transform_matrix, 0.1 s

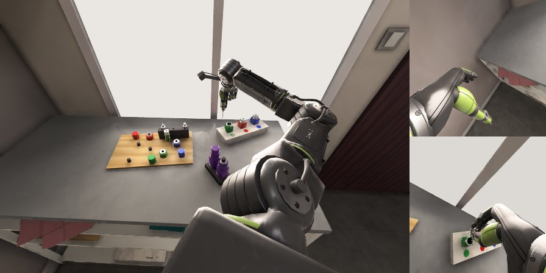R 291 -711 172, 0 1 -100, 31 -95 -1, 6, tips 16 34 124, 24 55 126, 6 55 125, -10 42 60, -21 40 54. L 580 111 232, 0 0 -100, -100 0 0, 96, tips 15 12 123, 21 -106 124, 4 -106 125, -13 -107 122, -28 -104 102. Base. Head -63 41. Camera 60 -78 573, 35 -67 -66, -89 -46 0
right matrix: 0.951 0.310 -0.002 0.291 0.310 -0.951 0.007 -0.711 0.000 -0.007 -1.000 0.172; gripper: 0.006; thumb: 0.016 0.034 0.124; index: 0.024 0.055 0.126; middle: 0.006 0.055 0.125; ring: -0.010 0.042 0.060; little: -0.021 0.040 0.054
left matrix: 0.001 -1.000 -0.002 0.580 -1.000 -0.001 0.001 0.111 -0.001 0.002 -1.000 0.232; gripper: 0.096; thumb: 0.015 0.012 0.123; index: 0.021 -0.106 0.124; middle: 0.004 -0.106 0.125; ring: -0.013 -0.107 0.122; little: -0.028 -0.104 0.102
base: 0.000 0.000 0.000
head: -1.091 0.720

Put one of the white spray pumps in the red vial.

right matrix: 0.956 0.294 -0.010 0.247 0.294 -0.956 0.004 -0.747 -0.009 -0.006 -1.000 0.173; gripper: 0.000; thumb: 0.016 0.039 0.123; index: 0.023 0.052 0.125; middle: 0.006 0.053 0.124
left matrix: 0.001 -1.000 -0.001 0.580 -1.000 -0.001 0.001 0.111 -0.001 0.001 -1.000 0.232
head: -1.090 0.719
